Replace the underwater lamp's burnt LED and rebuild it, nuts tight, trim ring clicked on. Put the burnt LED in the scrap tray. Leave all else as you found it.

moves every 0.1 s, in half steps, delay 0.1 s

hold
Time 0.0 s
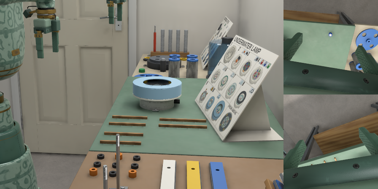C517 R417577627501600500524500597110e380520565 L471560722500600500524500597110e431518781

R498498500 L498498500
hold
R500498500e502506500 Le502504500
Re504510498 Le504508502
Re504512498 L500498500e504508502
R500496500e504512498 Le504508502
Re506512497 Le506510501
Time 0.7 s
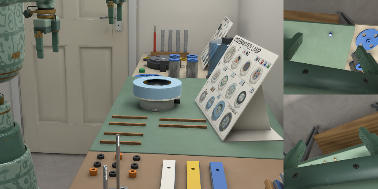C517 R418577627500600500524500597110e380521564 L471560722500600500524500597110e431520782

Re508518497 Le506514501
Re508518497 Le506512501
Re508518497 L500496500e506512501
Re508520497 Le508514499
Re508518497 Le506512499
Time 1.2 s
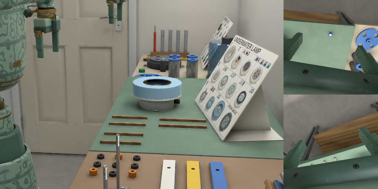C517 R418577627501600500524500597110e382527563 L471560722500600500524500597110e434524782

Re508516497 Le506510501
Re510518497 Le506512499
Re512522497 L498500500e506514499
Re512522499 Le506516499
Re512520499 Le506514499
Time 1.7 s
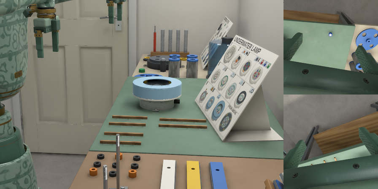C517 R417577627501600500524500597110e385532562 L471560722500600501524499597110e435527782

Re512520499 Le506514497
Re512524499 Le508516499
R500500500e512520499 Le506512497
Re512518499 L498500498e504512498
R500502500
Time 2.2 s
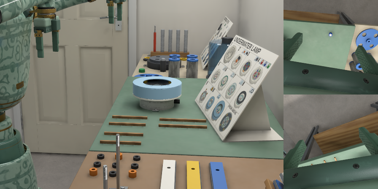C517 R417577627501600500524500597110e388537562 L471560722500600501524499597110e437531781

Re508512501 Le498500500
L498498500
Re506510499 L498504500e496494502
Le492488503
hold
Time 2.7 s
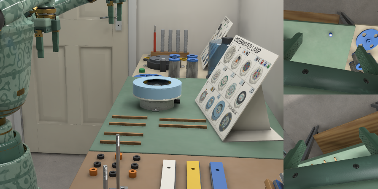C517 R418577627501600500524500597110e389540562 L471560722500600501524499597110e436529781

hold
hold
hold
hold
B501500499
B504499498
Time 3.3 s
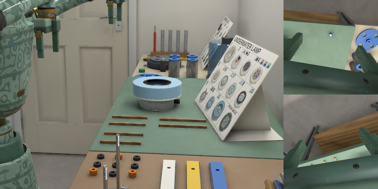C517 R418577627500600500524500597110e389540562 L471560722500600501524499597110e436529781

B506498498
B508498497
B511498495
B513497494
B515496493
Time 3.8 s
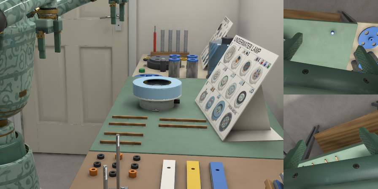C517 R420577624501600500525500597110e391540560 L475560719500600501525499597110e440529778

B517496492
B519496492
B520496491
B522495490
B523494490
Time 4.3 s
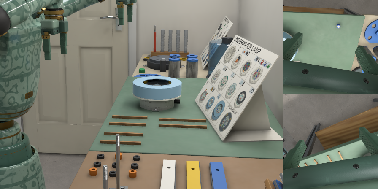C517 R427577617500600500528500596110e397540553 L485560710500600501528499596110e454529769

B524494490
B525494489
B525494489
B525494489
B526494488
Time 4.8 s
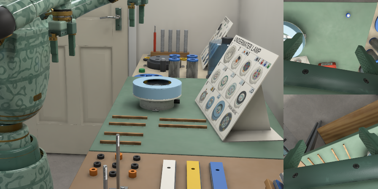C517 R436577607500600500532500595110e403540544 L498560698500600501532499595110e469529758

B526494488
B525494489
B524495490
B523495490
B522495490
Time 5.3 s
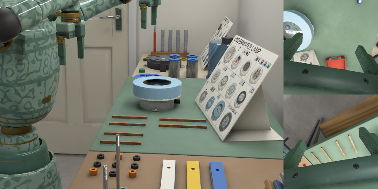C517 R445577597500600500535500594110e409540535 L510560685500600501536499593110e483529746

R498500500 B521495491
B519495491
B518496492
B516496493
B514497494
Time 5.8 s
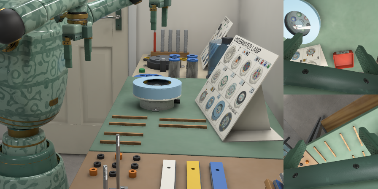C517 R451577588501600500538500592110e413540528 L519560674500600501539499592110e494529737

B511497495
B509498496
B507499497
B505499498
hold
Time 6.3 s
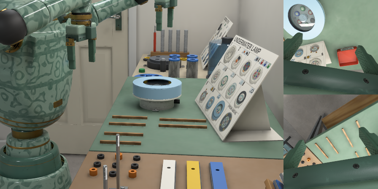C517 R454577584500600500540500592110e415540525 L524560669500600501540499592110e499529733

hold
hold
hold
hold
hold
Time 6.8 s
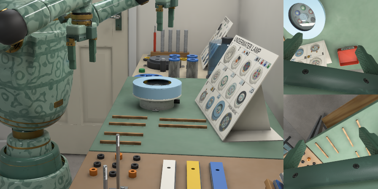C517 R454577584500600500540500592110e415540525 L524560669500600501540499592110e499529733

hold
R483498474500512500500 L482518484500520500460e504504496
R467500443500526500500 L462540466500542500460e511516489
R452500417500538500500 L446556450500562500460
R447500405500544500500 L437566443500572500490
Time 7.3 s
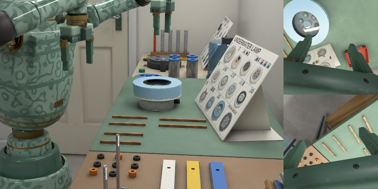C517 R449577574501600500554499584110e403542520 L517567663500600501563499577065e501533731

R445498404500546500500 L437572443500576500500
R443498402498546502500 L439576444498578500500
R442498400498546502500 L444582446498580500500
R445500402498546502500 L448586451498580500500e521584451
R454500417498538500500 L464576468500568500500e514582462
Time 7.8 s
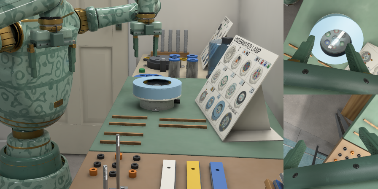C517 R434577547500600501584499554110e373547517 L502589648500600500599500516064e508550719

R465498436498530500500 L480564482500552500500
R480498466498518502500 L491538493500530500500
R493498489
hold
hold
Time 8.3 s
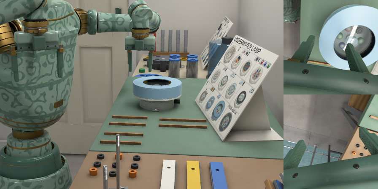C517 R429577539500600500591500542110e366550518 L499597646500600500600500491064e508560716

R498500500
hold
L493514495
L486540483
L486554481
L493544491
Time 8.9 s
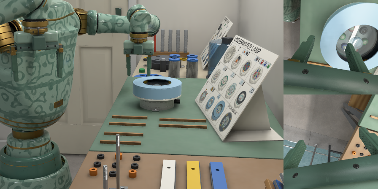C517 R429577539500600500591500542110e366550518 L497604643500600500600500491064e508564713

L498532498
L498528502
L498522502
hold
hold
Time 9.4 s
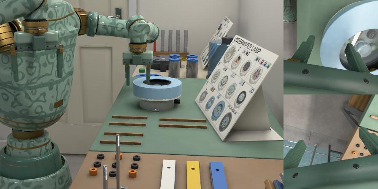C517 R429577539500600500591500542110e366550518 L497611643500600500600500491064e508569714

hold
hold
L500498500500500500461
hold
hold
L498500500
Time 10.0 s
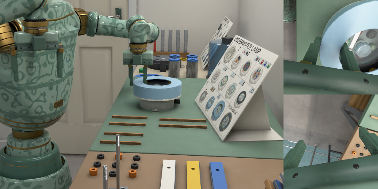C517 R429577539500600500591500542110e366550518 L497611643500600500600500491040e508569714

L498498500
L498490500
L498480500
L498466500e502482498
L500464500
L500462500
L500464500500500500500
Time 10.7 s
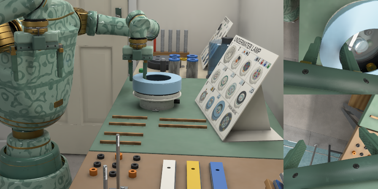C517 R429577539500600500591500542110e365550518 L497604643500600500600500491040e508564713

L498476500
hold
hold
hold
L505480530
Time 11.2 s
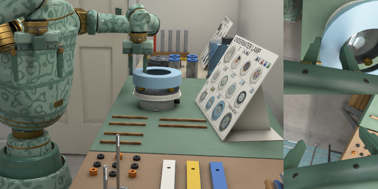C517 R429577539500600500591500542110e365550518 L497601643500600500600500491040e509562713

L509466561
L513472597
L515488619e467502616
L519498631
L521500632
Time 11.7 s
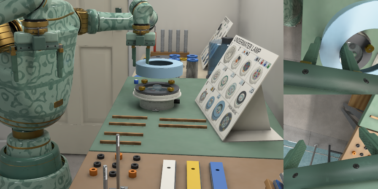C517 R429577539500600500591500542110e365550518 L501596667500600499600500491039e502560738

L519498633
L517498633
L517500633
L519500633502500498500
L519506631
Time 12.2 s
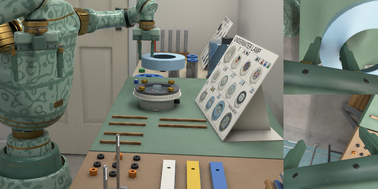C517 R429577539500600500591500542110e365550518 L506596702500600499600500491039e478558767

L516520623
L512560591
L508596555
L505604526
L501590510
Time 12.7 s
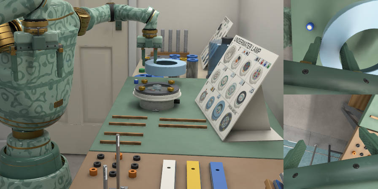C517 R429577539500600500591500542110e365550518 L509614722499600500600501491039e462553777

L498564502
L500538500
L500518498
hold
hold
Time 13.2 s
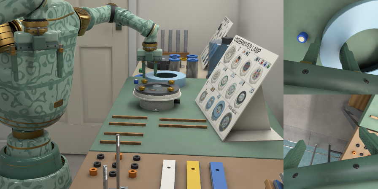C517 R429577539500600500591500542110e366550518 L509623723500600500600500491039e462554777

L498504498500500500518
hold
hold
hold
L500494500
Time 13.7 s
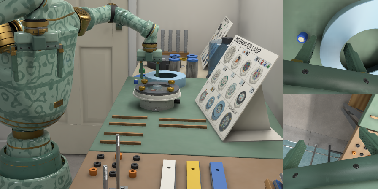C517 R429577539500600500591500542110e365550518 L509624722500600500600500491057e462554777

L500478500
L500456500500506500480
L498430496500540500500
L497410490500580500500
L495406476500606502500
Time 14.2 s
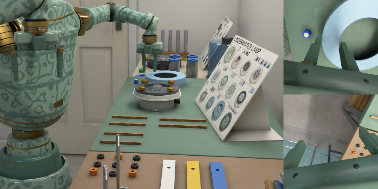C517 R429577539500600500591500542110e366550518 L509610721501600500593499463037e461553777

L495412458500616502500
L496436432500620500500
L494460410500622500500
L491480388502622500500e603528428
L490492372502622500500e607524414
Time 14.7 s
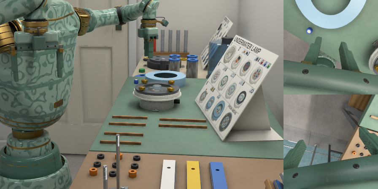C517 R429577539500600500591500542110e366550518 L507595702500600500510500400037e479559767

L487498369500620500500
L487502367498620502500e592518387
L487500367498620500500e579506382
L489500368498618500500e565496382
L487498369498620500500e554496375
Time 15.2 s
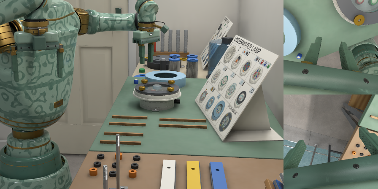C517 R429577539500600500591500542110e366550518 L504595667500600501416500446037e502561737

L487500369498620500500e542500371
L487502367498620500500e529504368
L490502372498616500500e516516371
L490508394498602500500
L493514422496582500500
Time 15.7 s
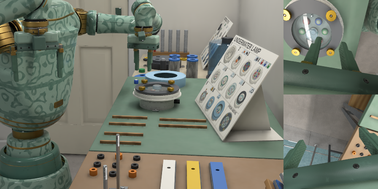C517 R429577539500600500591500542110e366550518 L501595637500600502408499540037e509561709

L497510458496548500500
L498504486
hold
hold
L500518502
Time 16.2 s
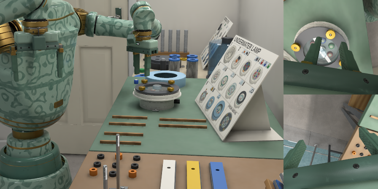C517 R429577539500600500591500542110e366550518 L500597629500600500424500565037e508567697

L500538502
L500548502
L500546500
L500544500
L500538500
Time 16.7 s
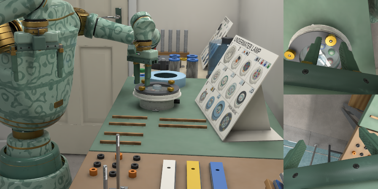C517 R429577539500600500591500542110e366550518 L501608629500600500423500564037e506577698

L500522502
hold
hold
L498500500
L498500500500500500475
hold
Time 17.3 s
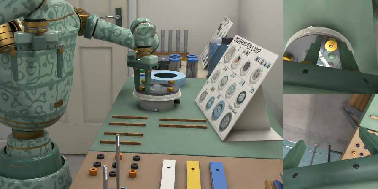C517 R429577539500600500591500542110e366550518 L501611629500600500423500564037e506579698

hold
hold
L500498500500492500500
L500498500500450500500
L500498500500406500500e507470507
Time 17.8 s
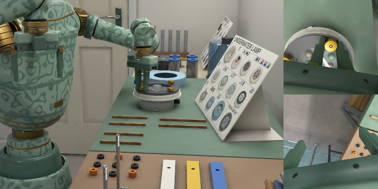C517 R429577539500600500591500542110e366550518 L501611629500600500422500563024e506579698

L500498500502384500500
L500498500502378500500
L500498500500376500500e509460507
L500496500500378500500
L500496500500378500500
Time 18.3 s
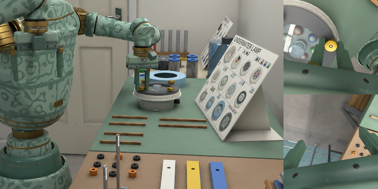C517 R429577539500600500591500542110e365550518 L500611629500600500409500458024e508568701

L500496500500378500500
L502496500500378500500
L502496500500376500500
L502496500500376500500e502464500
L502496500500378500500
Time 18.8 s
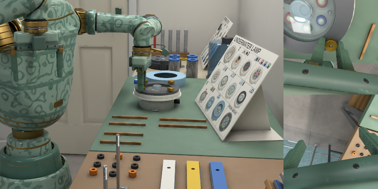C517 R429577539500600500591500542110e365550518 L500611629500600500498500400024e509557702

L500496500500378500500
L500496500500376500500
L500496500500378502500
L500496502500378502500
L498496502502378502500
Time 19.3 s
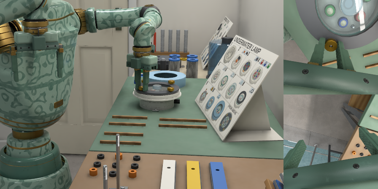C517 R429577539500600500591500542110e366550518 L501611629500600499589500455024e509547701

L498496502502378502500
L498496500500378502500
L498496500500378502500
L496496500500378502500
L496496500500378502500
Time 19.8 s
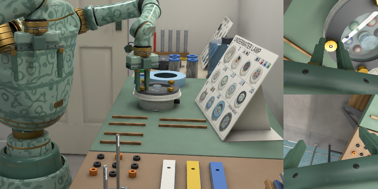C517 R429577539500600500591500542110e366550518 L501611629500600500579500561024e506536699

L494496501500378502500
L494496499500378502500
L494496499500376502500
L494496499500386502510
L494496497500428502509
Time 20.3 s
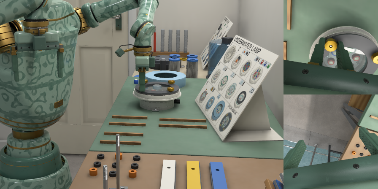C517 R429577539500600500591500542110e366550518 L501611630501600500480500598024e502524695

L494496497500474502500
hold
L500500502500508500500
L500498502500550498500
L498498502500596498500
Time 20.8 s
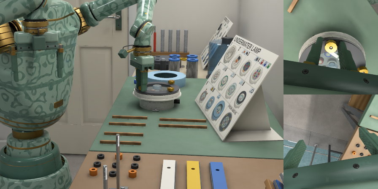C517 R429577539500600500591500542110e366550518 L501611629500600500465500594033e502525695

L500500502500620500500
L500500502500622500500
L500500502500622500500
L500498500500622500500
L500500500500622500500
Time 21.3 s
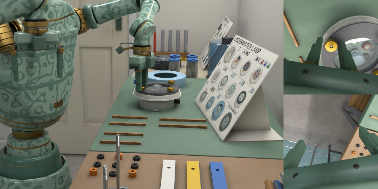C517 R429577539500600500591500542110e366550518 L500611629500600500566500575033e506536699

L500500500500622498500
L500500502500622498500
L500498502500622500500
L498500502500622500500
L498500500500622500500
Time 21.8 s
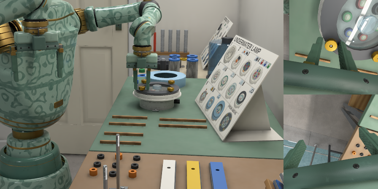C517 R429577539500600500591500542110e366550518 L501611629500600500596500474033e509547701

L500500500500622500500
L500500502500622500500
L500500502500622498500
L500500500498624498500
L500500500500624500500
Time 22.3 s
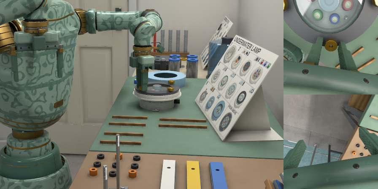C517 R429577539500600500591500542110e366550518 L501611629500600500519500402033e509558702

L498500502500622500500
L498498500500622500500
L500500500500622500500
L500500500500624500500
L498500502500622500500
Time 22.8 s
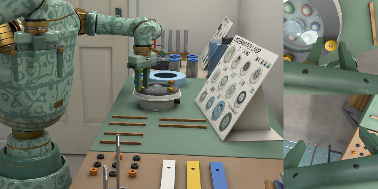C517 R429577539500600500591500542110e366550518 L501611629500600501419500441033e508567701

L498500502498622500500e491546493
L500500500498614500479
L500500500500572498500
L498500500500528498500
L500500500
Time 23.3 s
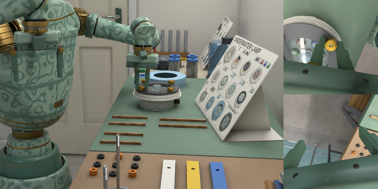C517 R429577539500600500591500542110e366550518 L501611629500600500403500525024e507575699

L500500500500490500500
L500500500500448500500
L500498500500404500500
L500498500500384500500e507464507
L500498500500378500500
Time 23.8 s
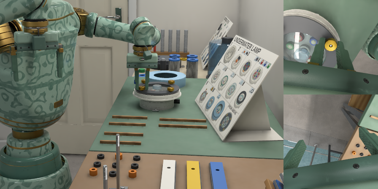C517 R429577539500600500591500542110e366550518 L500611629500600500402500479024e508570701

L500498500500378500500
L500498500500376500500
L500498500500378500500
L500498500500376502500
L500498500500376502500
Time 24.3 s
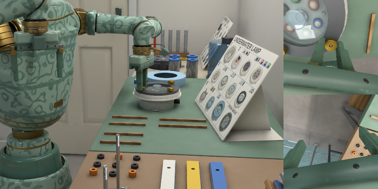C517 R429577539500600500591500542110e366550518 L500611629500600500465500406024e509561702

L500498500500378502500e500466500
L500498500500378500500
L500498500502378500500
L500498500502378500500
L498498500500378502500
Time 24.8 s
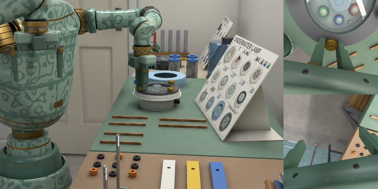C517 R429577539500600500591500542110e366550518 L501611629500600500577500436024e509548701

L498498500500378502500
L498498500500376502500
L498498500500378502500
L496498500500378502500
L496498500500378502500
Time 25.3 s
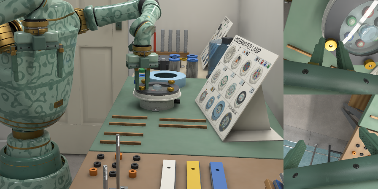C517 R429577539500600500591500542110e366550518 L501611629501600500591500542024e507537700

L496498500500380502500
L496498498500378502500
L494498499500376502500
L494498499500378502500
L494498499500388502500
